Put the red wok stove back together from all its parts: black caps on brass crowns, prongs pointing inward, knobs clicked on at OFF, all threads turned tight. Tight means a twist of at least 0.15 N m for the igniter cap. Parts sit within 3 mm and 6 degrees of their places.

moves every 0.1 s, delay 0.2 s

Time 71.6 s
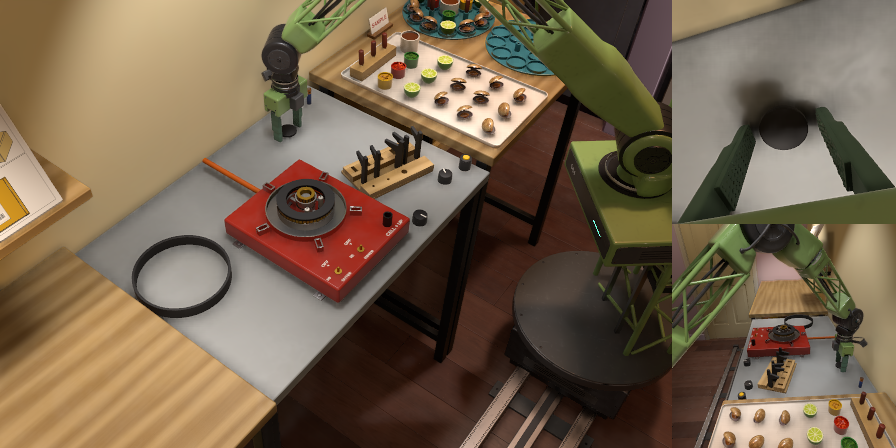C546 R473793613500600500561500579065e557652599

hold
hold
hold
hold
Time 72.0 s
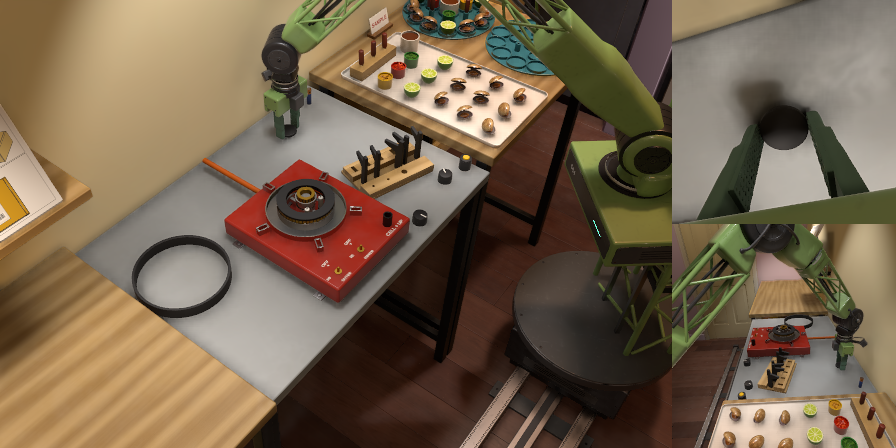C546 R473793613500600500561500579046e557652599

R500500499500500500493
R500500499500500500504
R500500500
hold
hold
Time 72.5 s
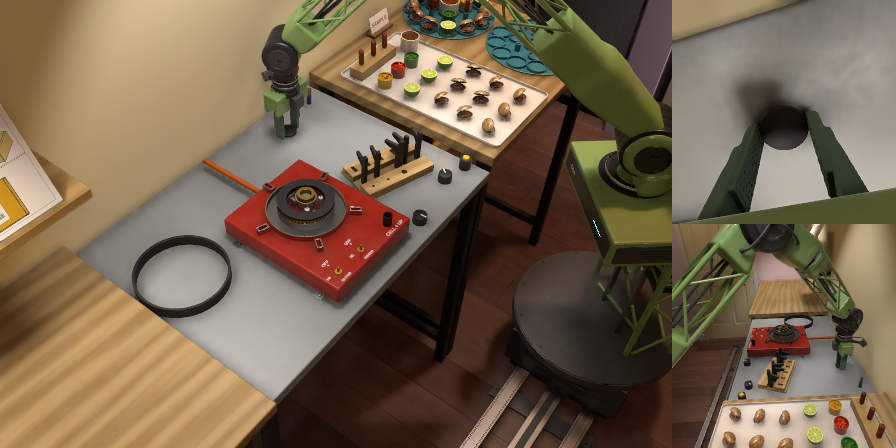C546 R473793613500600500561500579045e557652599

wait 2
R500493499
R501484495
R503477484
R505476473
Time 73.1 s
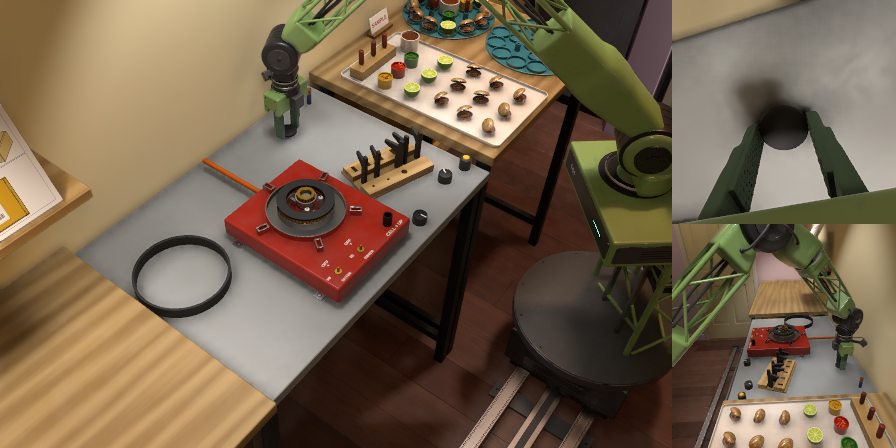C546 R473793613500600500561500579045e557651598

R507475463
R508475456
R508477453
R508480453
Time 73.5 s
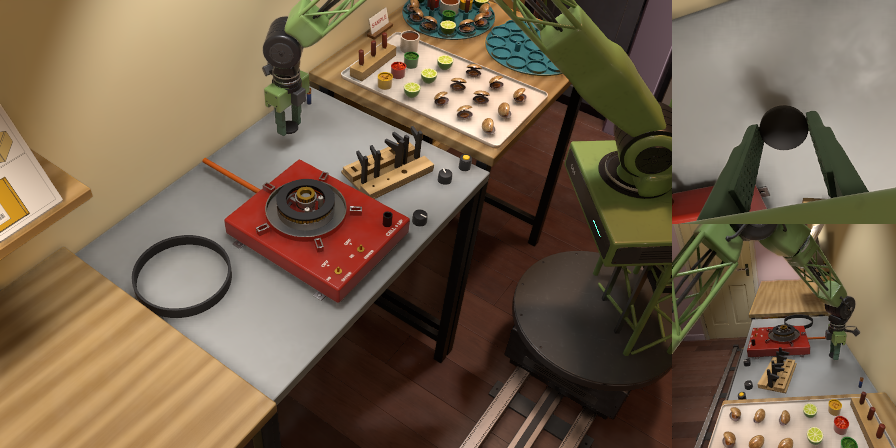C546 R475782602500600500561500579045e563644591

R508481452
R509482452
R509483451
R508484451
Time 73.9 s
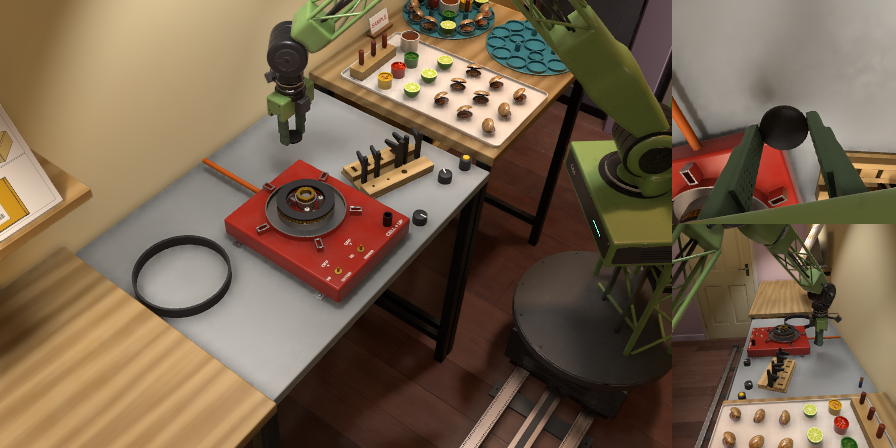C546 R479773581500600500561500579045e569637579

R508486451
R509487451
R509488450
R509491450
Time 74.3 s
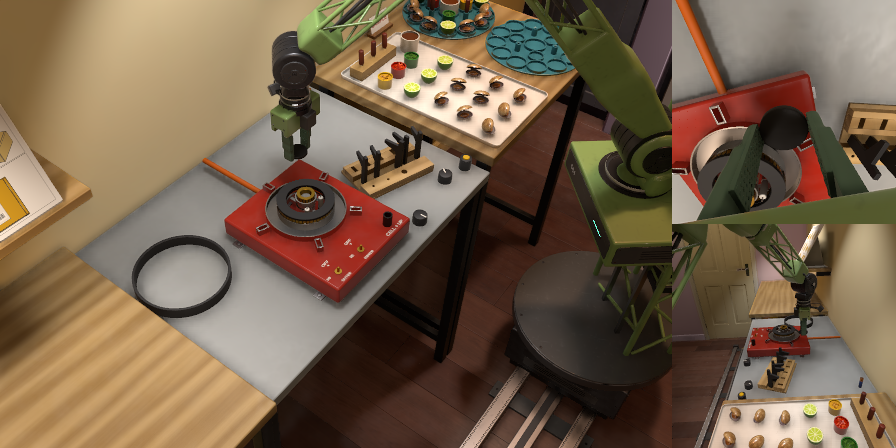C546 R483766559500600501561500579045e575633567

R508496455
R507500462
R504505475
R502508487
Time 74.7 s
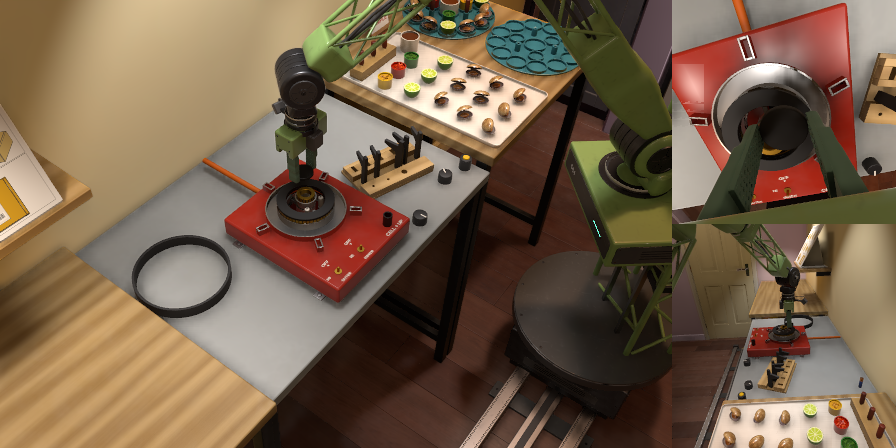C546 R487762537500600501561500579045e579631555

hold
R500501499
hold
hold
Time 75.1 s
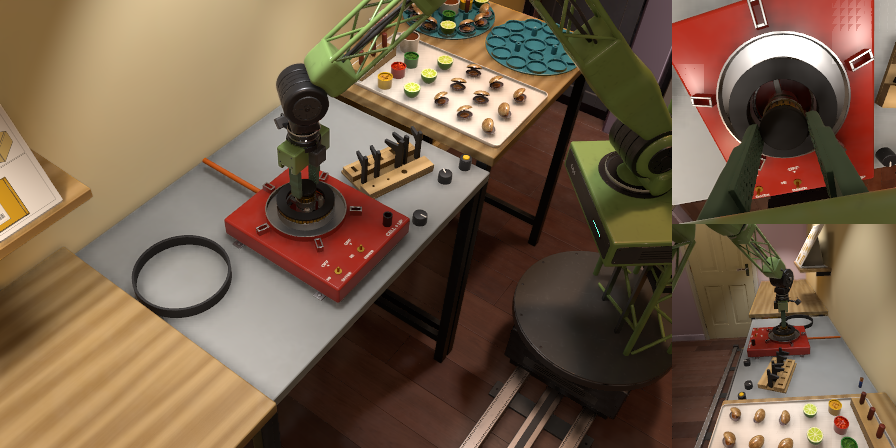C546 R488764530500600500561500579045e578632551

R500504500
R500508500
R500509500
R500505500
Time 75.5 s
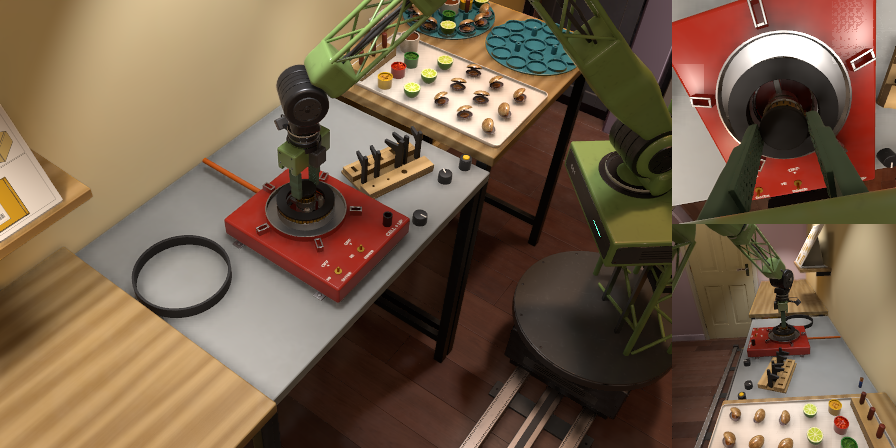C546 R488766530500600500561500579045e578633551

R500502500
hold
hold
R500501500500500500511
hold
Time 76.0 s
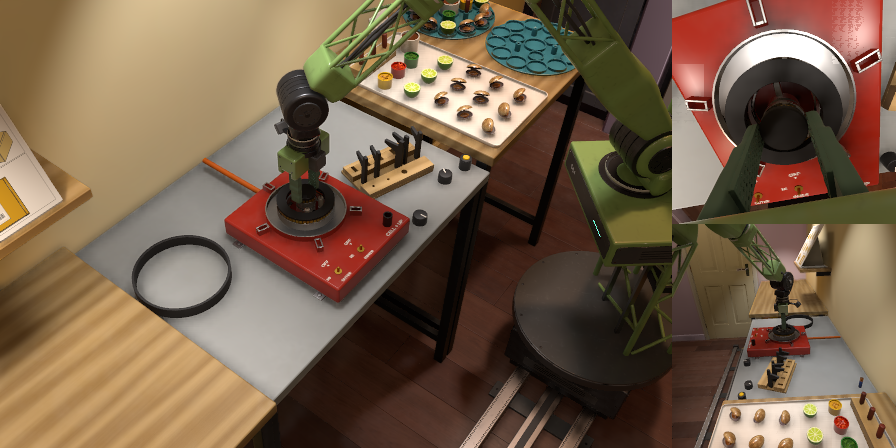C546 R488768530500600500561500579045e577634551

hold
hold
hold
hold
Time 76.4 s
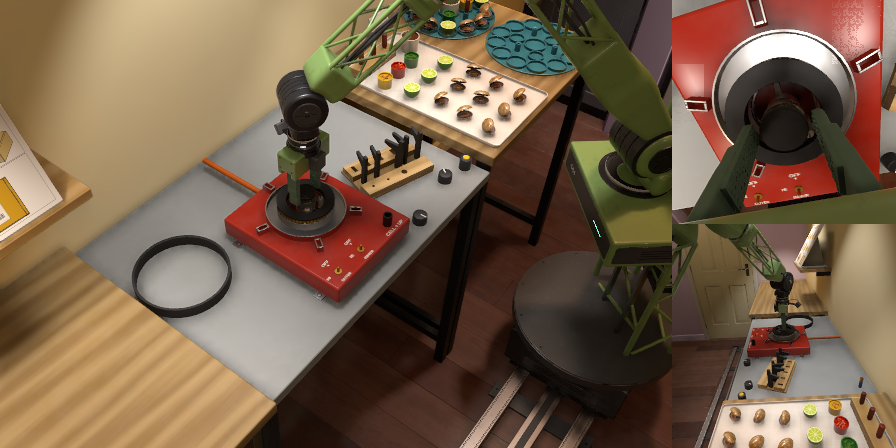C546 R488768530500600500561500579056e577634551

R501493501
R503486503500501500461
R508483509500504500500
R514486516500507500500
R523490525500511500500
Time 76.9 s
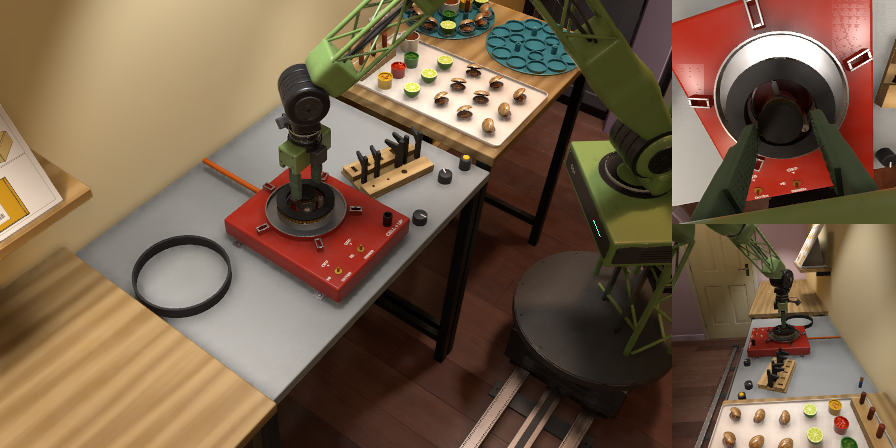C546 R489764531500600500562500578048e578632552

R529493532500514500500
R532498535500515500500
R533503535500515499500
R533506535500515499500
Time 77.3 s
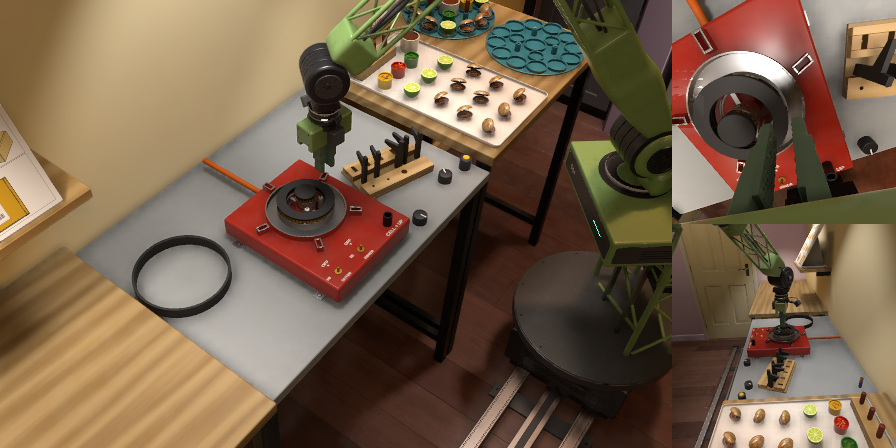C546 R499760543499600500575500566017e587625558

R532509535500515500500
R529511531500514500500
R524514526500511500500
R516514517500507499500
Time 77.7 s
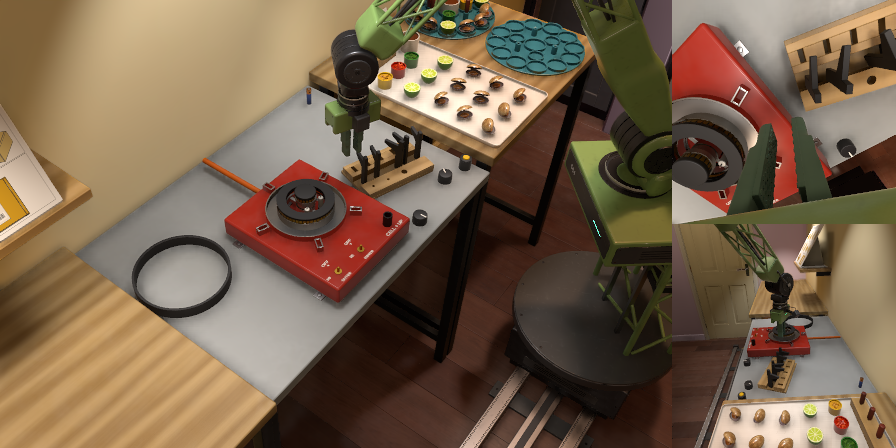C546 R514763558499600500589501546017e595619566

R509510509500504499500
R502506503
hold
R500500500
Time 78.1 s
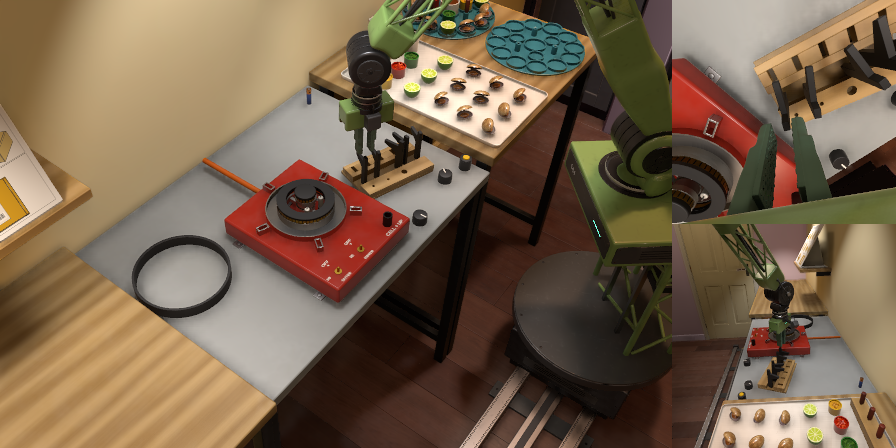C546 R520769565500600499593500537017e596618570

hold
R500501500
R500508499
R500515499
R500520500
R500520500
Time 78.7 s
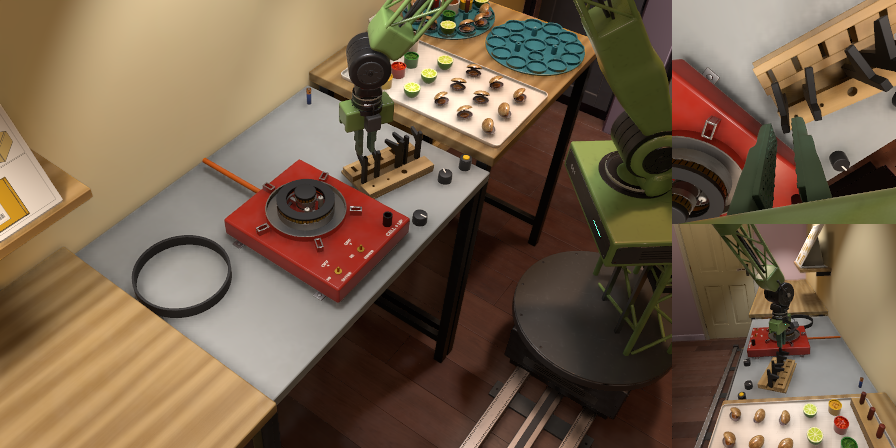C546 R520770565500600499593500537017e595619570

R499516500
R500511500
hold
hold
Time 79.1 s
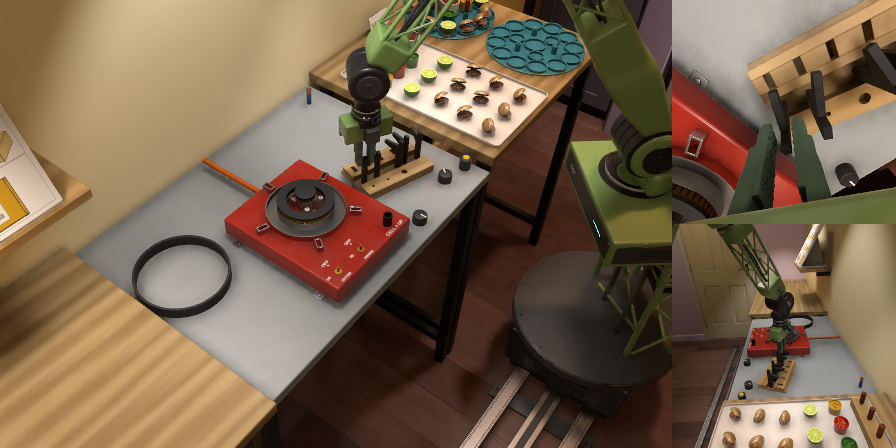C546 R520778565500600500593500538017e589622570

R500500500501500500483
hold
hold
hold
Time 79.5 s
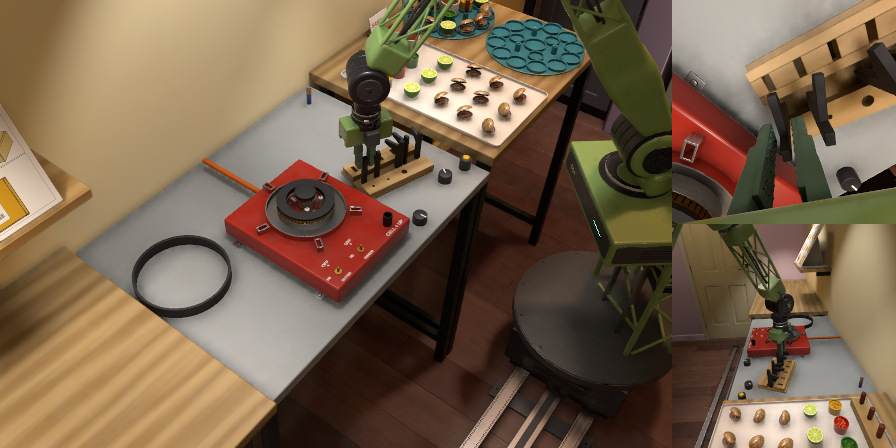C546 R520780565500600500593500537017e588623570

hold
hold
hold
hold
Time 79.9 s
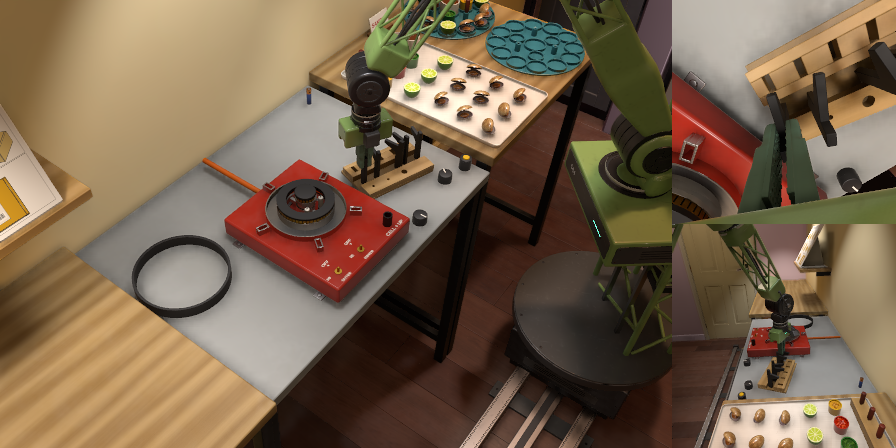C546 R520780565500600500593500537007e588623569

R501490500
R500480499
R498473495
R495470489
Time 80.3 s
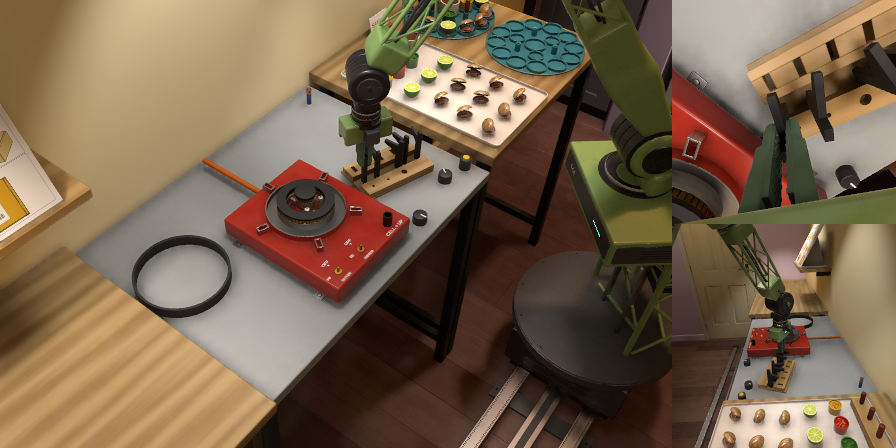C546 R520778565500600500593499538007e589622570

R490467476500501500500
R486469465500502500500
R482474457500502500500
R481476455499503500500
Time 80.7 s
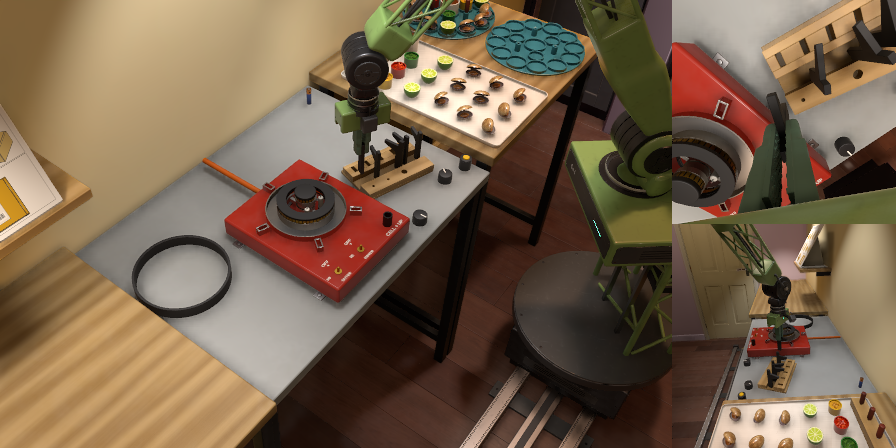C546 R517763557500600500593500537007e597618567

R480481453499503500500
R480485451500502501500
R479490450500502501500
R479494450499503500500
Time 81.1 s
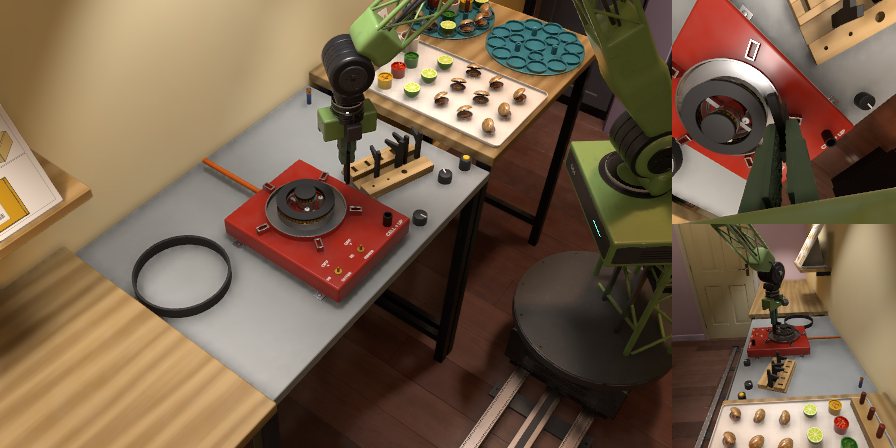C546 R508753536500600500594500533007e597618558

R479502451499503500500
R481509454500502500500
R485517464500502500500
R489523475
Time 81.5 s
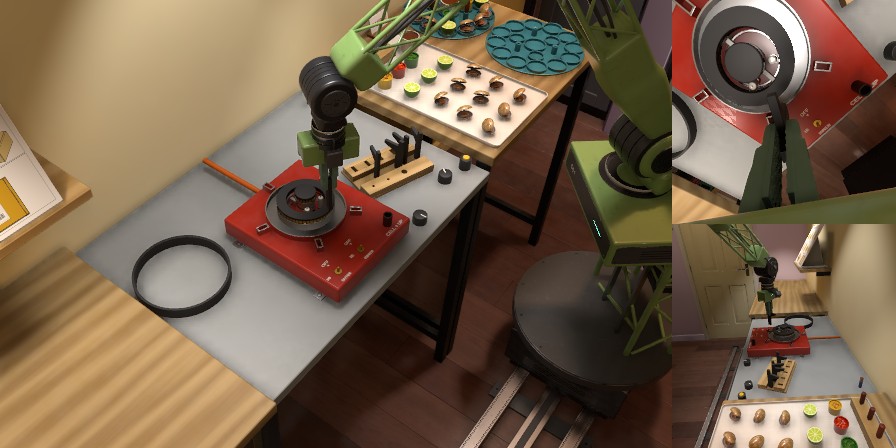C546 R500752517500600500596500529007e591624546

R494521487
R498518495
R501509499
hold
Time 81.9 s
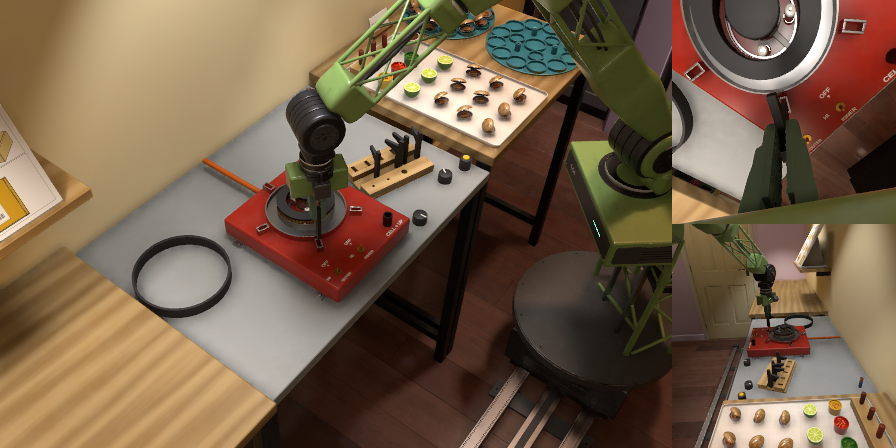C546 R495761505500600500596500528007e584631538

R500499500
hold
R500501500
R500504500
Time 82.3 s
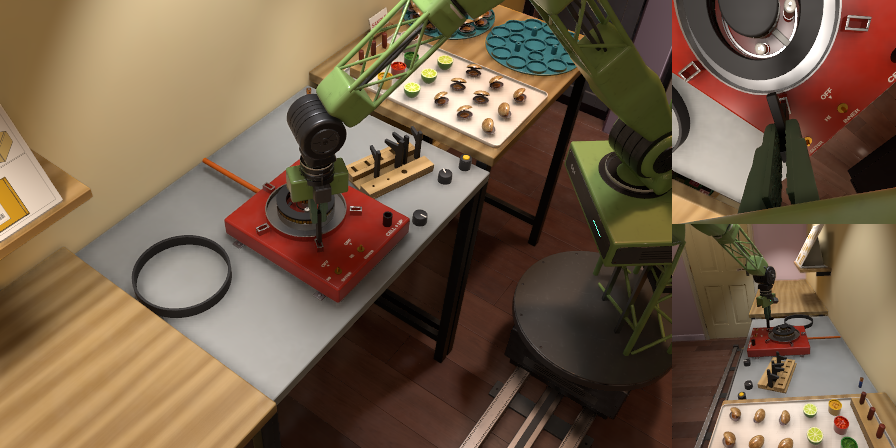C546 R495763505500600500596500528007e583632538

R500508500
R500510500
R500510500
R500507500
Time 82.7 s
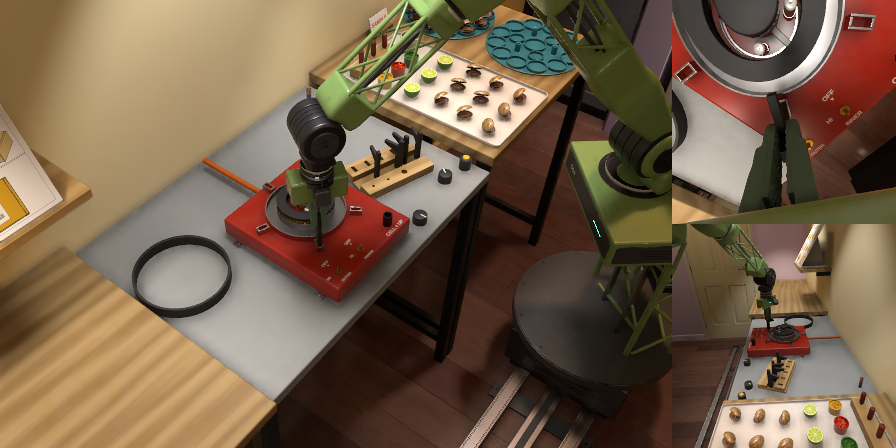C546 R495766505500600500596500528007e582633538

R500505500
hold
hold
hold
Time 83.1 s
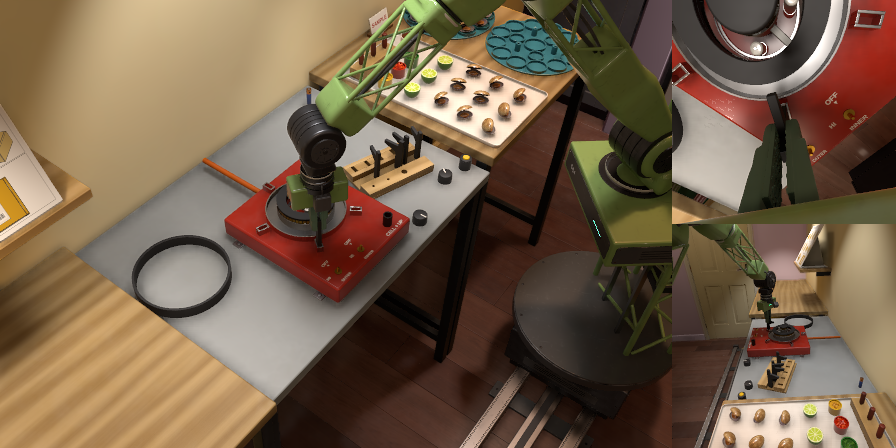C546 R495769505500600500596500528007e580634537

R500500500500500500512
hold
hold
hold
hold
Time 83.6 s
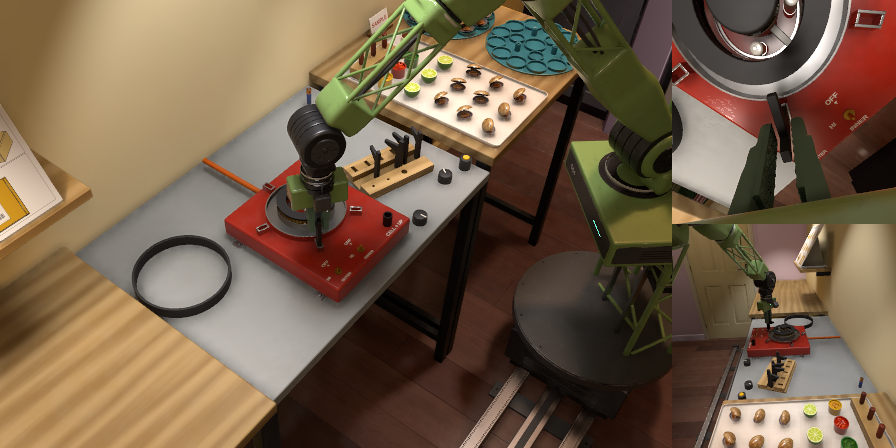C546 R495769505500600500596500528019e580634537

hold
hold
hold
hold
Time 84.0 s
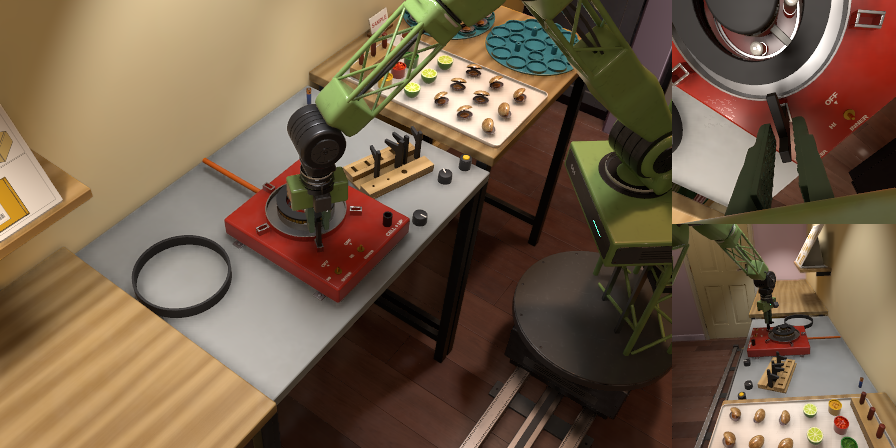C546 R495769505500600500596500528019e580634537

hold
R500491500
R500481501
R503475505
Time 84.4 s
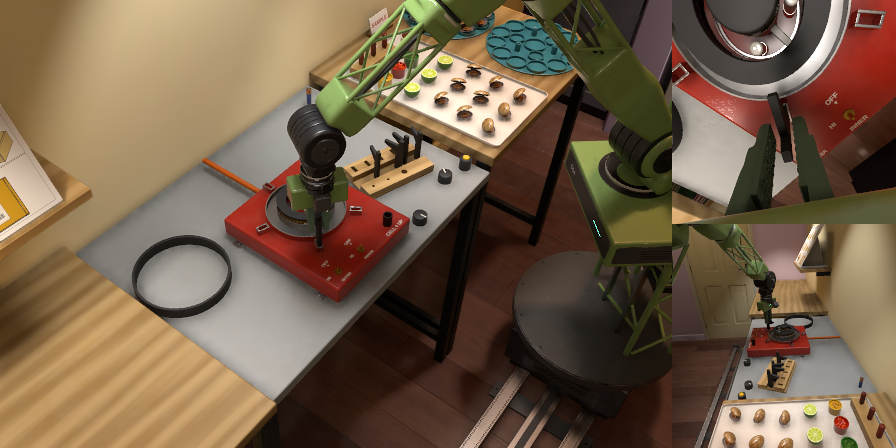C546 R495768505500600500596500528019e580634537

R506474512500500500504
R512477525
R518482537500499500500
R522490545
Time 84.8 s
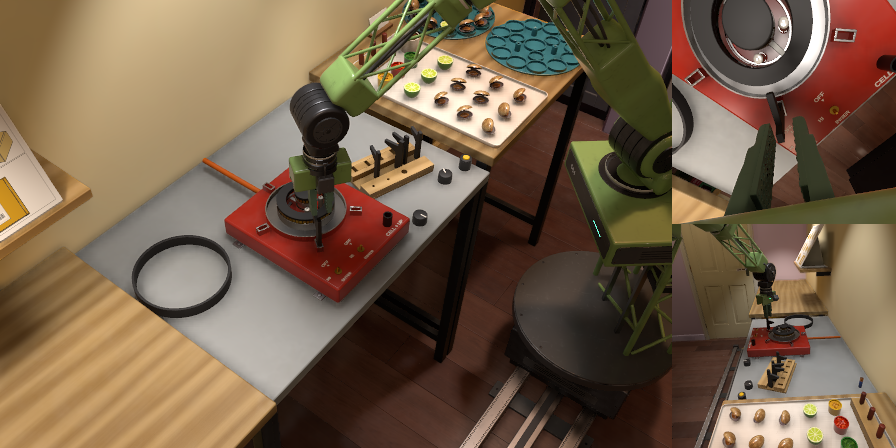C546 R496759507500600500596500528020e585630540

R524495547500499500500
R525500549500498500500
R525504549
R524507549501499499500
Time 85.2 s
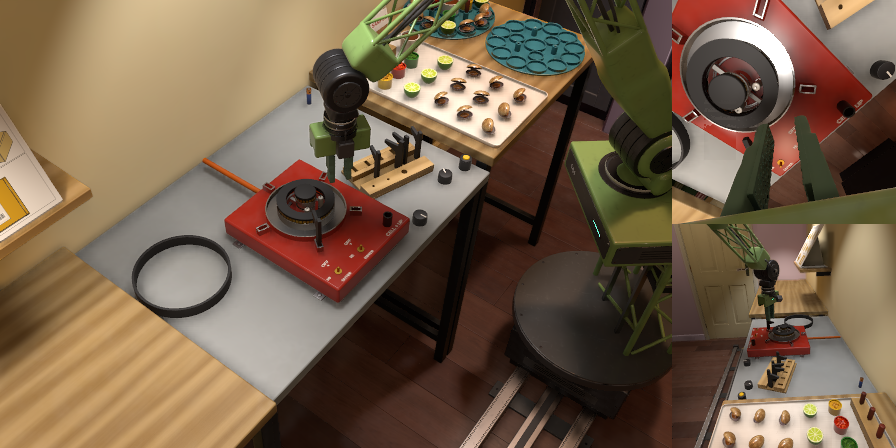C546 R507754528500600500596501529023e595621551

R524509548501499499500
R524512547500499500500
R523515546500499500500
R521518543
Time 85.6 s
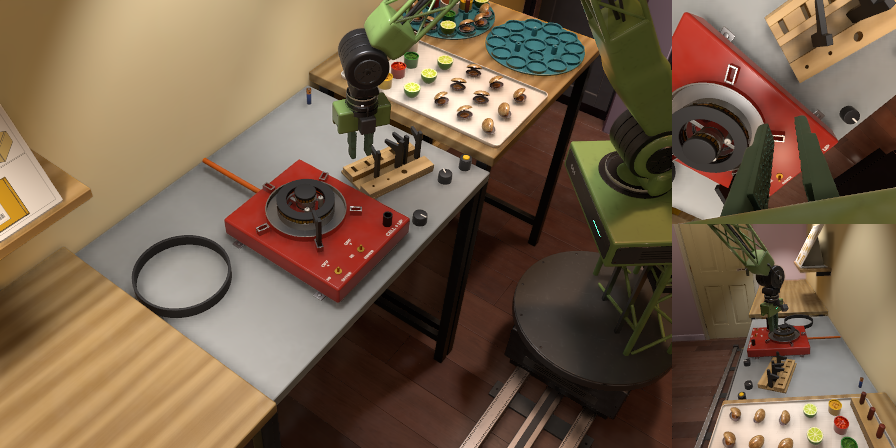C546 R518757550500600500595500531023e601616562

R519521537501499500500
R512519525
R506515512
R502508504
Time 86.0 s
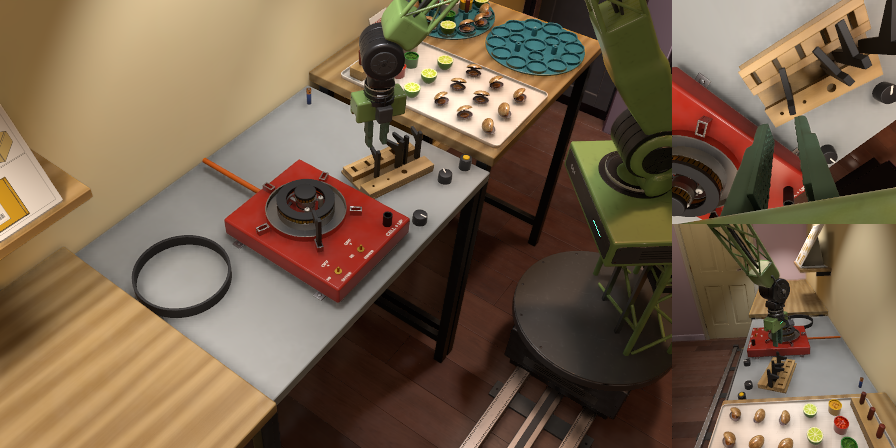C546 R527766568500600500595500533023e602614571

hold
hold
R500500500
R500502500
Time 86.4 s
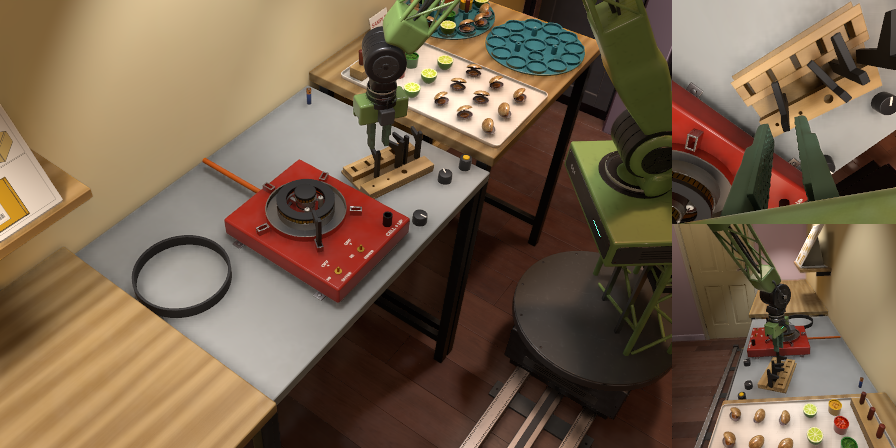C546 R528768570500600500595500533023e601615573

R500508500
R500515499500499500500
R500520499
R500521500
R500517501
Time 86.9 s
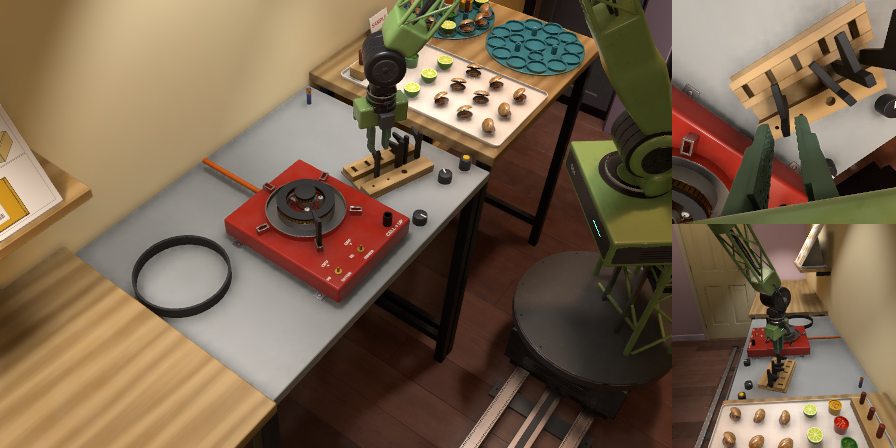C546 R528772570500600500594500533023e598617573

R500511500
hold
R500501500
R500500500500500500477
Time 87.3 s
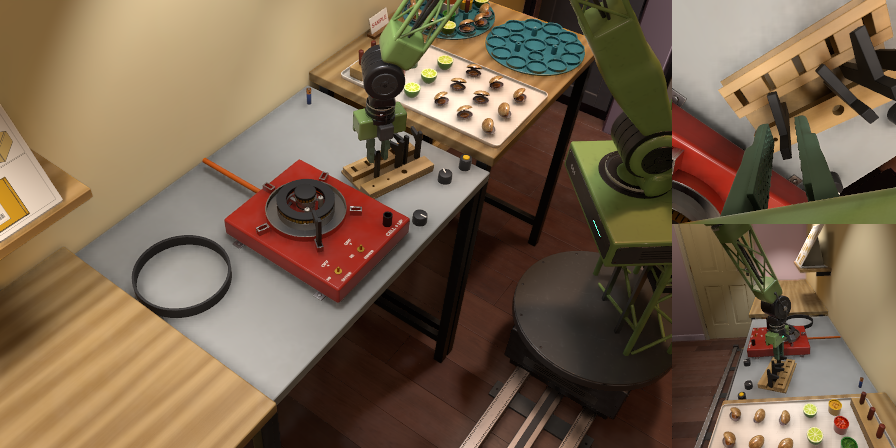C546 R528779570500600500594500533023e592620572

R500500500
hold
hold
hold
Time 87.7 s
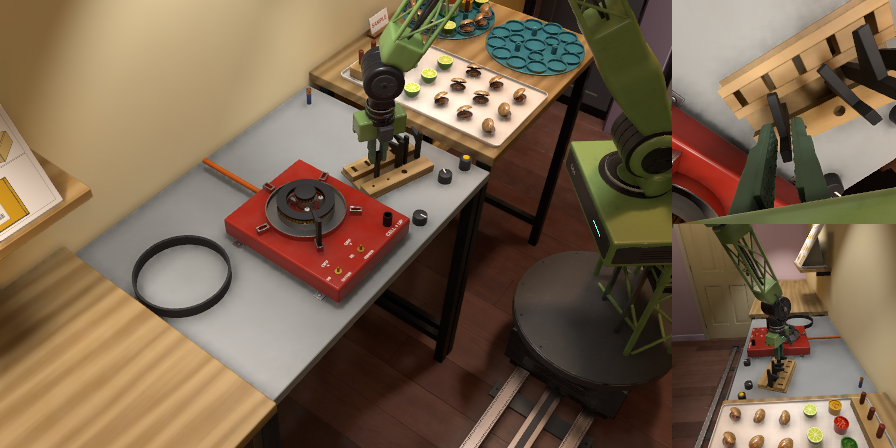C546 R528780569500600500594500533010e592620572

hold
hold
hold
R500491500
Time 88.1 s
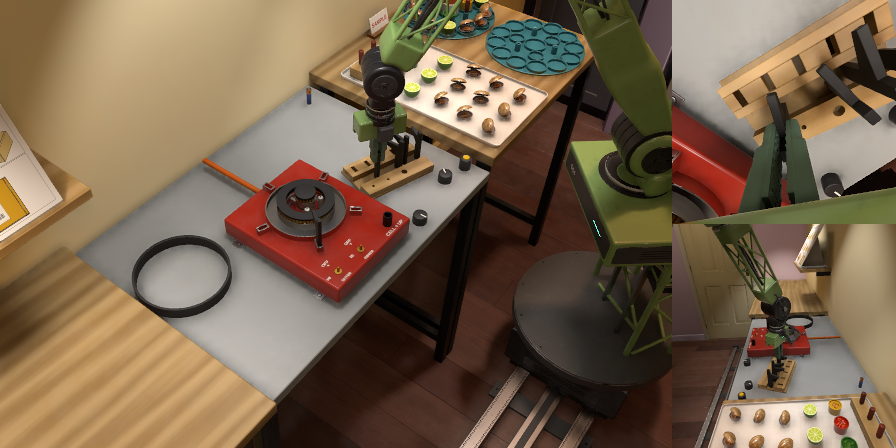C546 R528780570500600500594500533007e592620572

R499482500
R498474498500502500500
R493471494500505500500
R485467486500509500500
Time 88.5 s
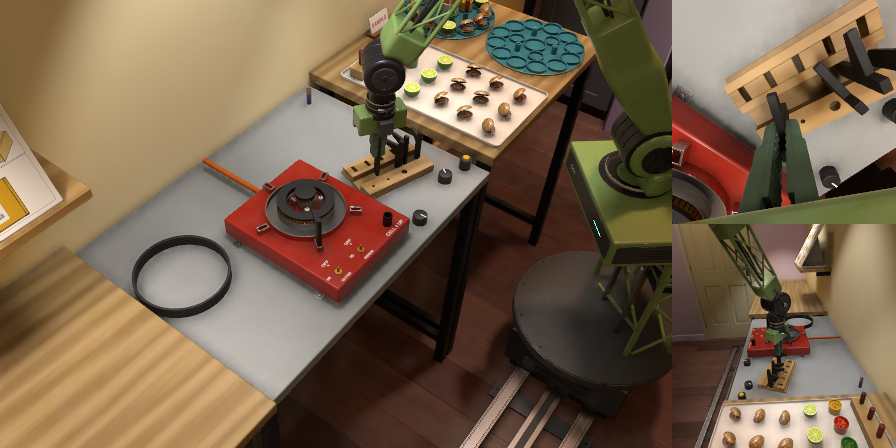C546 R527774569500600500594500533007e595618572

R477468480499514500500
R472473476499516500500
R472477475500517500500
R471481474500518500500
